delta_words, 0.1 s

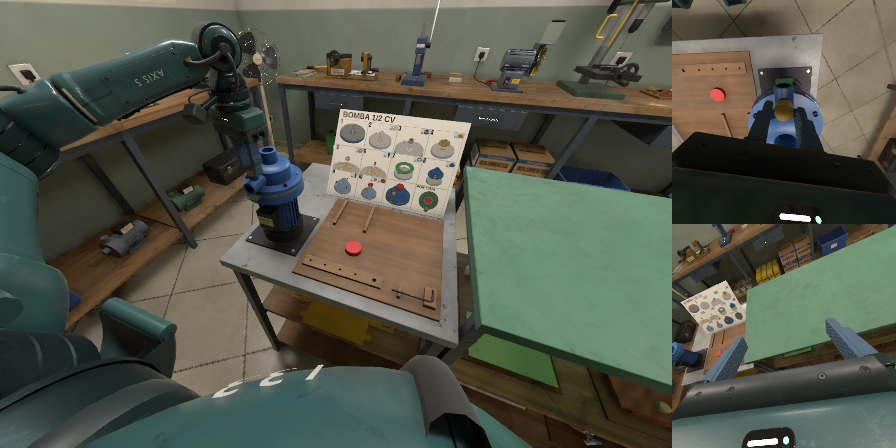R 535 15 -84, 26 50 82, 92 14 -38, 110. L -187 242 451, 1 100 0, -80 1 59, 32. Base. Head 20 42. Camera 498, 0 68 74, 100 0 0

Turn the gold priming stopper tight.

L right 0 ccw 5 open 8 B500500500 E499500
